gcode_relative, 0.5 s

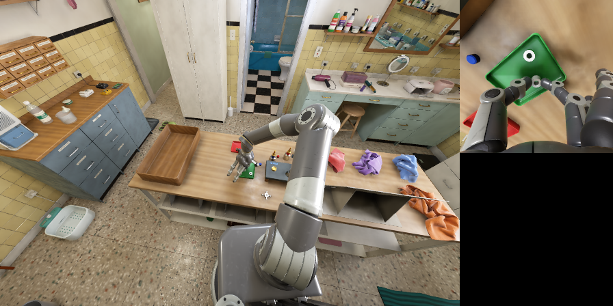R 600 14 38, 0 0 -100, -60 80 0, 15, tips 0 -20 176, 30 115 165, 0 18 178, -30 114 165. Base. Camera 17 152 924, 63 -4 -77, -7 -100 0

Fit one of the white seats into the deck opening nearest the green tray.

G91 G1 X-7.9 Y-39.5 Z79.8 A-0.1 B0.2 C-10.7 S0.3
M100 (index) 0.0 -11.8 7.2
M100 (ring) 0.0 -12.2 7.5
